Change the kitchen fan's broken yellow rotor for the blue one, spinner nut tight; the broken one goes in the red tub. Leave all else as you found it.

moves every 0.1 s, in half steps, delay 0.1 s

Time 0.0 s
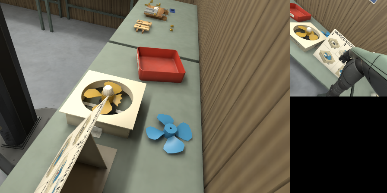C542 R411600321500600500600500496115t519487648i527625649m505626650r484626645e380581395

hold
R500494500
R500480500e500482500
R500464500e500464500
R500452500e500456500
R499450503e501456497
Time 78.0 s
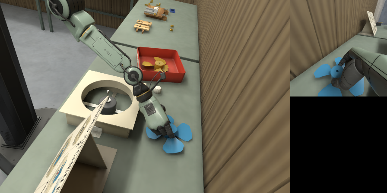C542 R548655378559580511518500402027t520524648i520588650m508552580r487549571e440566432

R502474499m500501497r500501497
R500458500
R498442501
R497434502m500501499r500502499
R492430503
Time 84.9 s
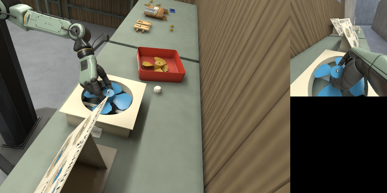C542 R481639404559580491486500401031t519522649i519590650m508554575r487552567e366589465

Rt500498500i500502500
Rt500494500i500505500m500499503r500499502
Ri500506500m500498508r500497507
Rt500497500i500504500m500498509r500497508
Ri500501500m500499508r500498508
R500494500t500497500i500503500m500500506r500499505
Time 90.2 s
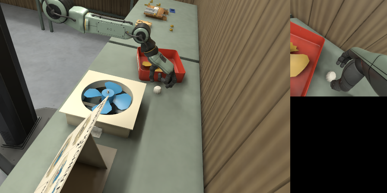C542 R540647444500600500597500476060t519517649i530596650m508596649r487549579e425580456

R498518501i500498500m500499500
R499528503t501512499i500494499m500495499r500500498
R501536504t500502500i500498500m500498500r500500501
R499540503t500502500i500496500m500496500r500500501
R500534500t500501500i500499500m500500501r500500501
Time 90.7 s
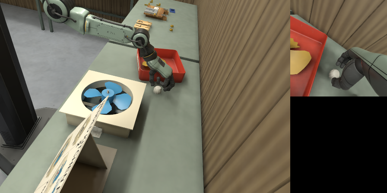C542 R540654445500600500597500476048t520524648i530591650m508592649r487548579e425579456

R500524500t500512498i500494499m500495499r500500497
R498516501t499500500i500499500m500498500r500499500
R498508501t500504500i500497500m500497500r500500499
Rt500493501i500502501m500500501r500500502
hold
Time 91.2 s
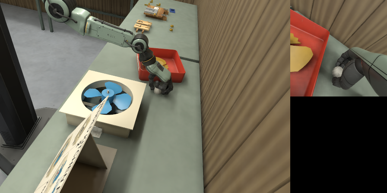C542 R540659445500600500597500476040t520528648i530587650m508588649r487548579e427578456

Rt500500501i500498500m500498500
Rt500504500i500494500m500495500
Rt500505500
Rt500505500i500495500m500495500
Ri500497500m500495500
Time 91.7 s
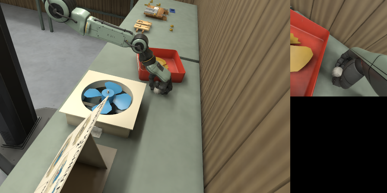C542 R540659445500600500597500476036t520529649i530582650m508584650r487548580e427578456

Rt500508498i500495499m500496499r500500499
Rt501518495i499491497m500492497r500500496
Rt502523493i499489497m500490496
Rt502520494i499491497m500491496r500500496
Rt502521494i499489497m500490496r500500497
Rt501520495r500500497
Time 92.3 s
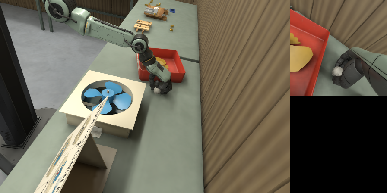C542 R540659445500600500597500476031t520532648i531580650m508582650r487548576e427579456

Rt502521495m500489497r500500497
Rr500501497
R500492500
R500480500t502519495i498490498m499490497r500501497
R500460500t502517496i498491498m499491497r500501497
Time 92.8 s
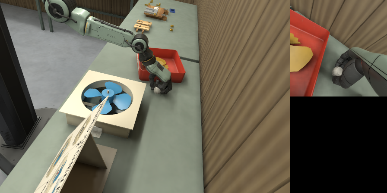C542 R540659445500600500597500476031t520531648i531580650m508582650r487549571e427579456

R500436500t502516496
R500418500t501515496i499492498m500492497r500501498
R500412500t501514497m500493498r500502499
R494418494498496501500t501513497i499493498
R484428487499492503500
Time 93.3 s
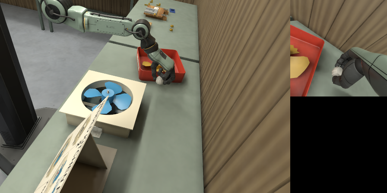C542 R540641445501600500597499476031t520531648i531580650m508582650r487551568e423580456

R469448478501480502500
R451472465501464502500m500494498
R438488457501454502500
R433494453500452500500
R429498451500450500500
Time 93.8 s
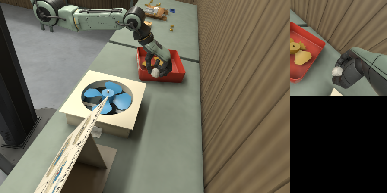C542 R529629438500600500600500500031t520531649i531580650m508582650r487552567e416583452

R428500449501448502500
R428500449501450502500
R427500450501450502500
R426500448499448503500
R427498447499448503500
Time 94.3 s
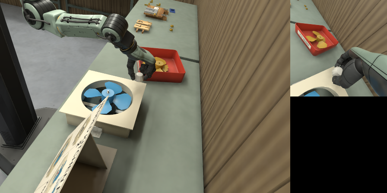C542 R510628424501600500589499546031t520531649i531580650m508582650r487552567e409584445

R427498447501448502500
R427500447502448503500
R428500449501450504500
R429498451499450503500
R440502460499458503500
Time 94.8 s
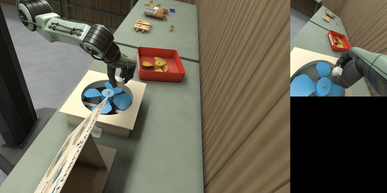C542 R490628410501600500556500583031t520531649i531580650m508582650r487552567e410582436

R469508478499478503500
R490512492
R499506498499498503500
hold
hold
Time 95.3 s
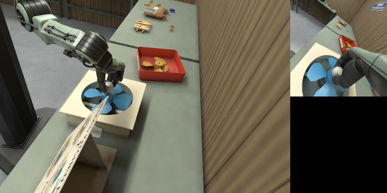C542 R482629404500600500539500592031t520531649i531580650m508582650r487552567e411581432

hold
R499502498
R499506498
R499508498
R498508501
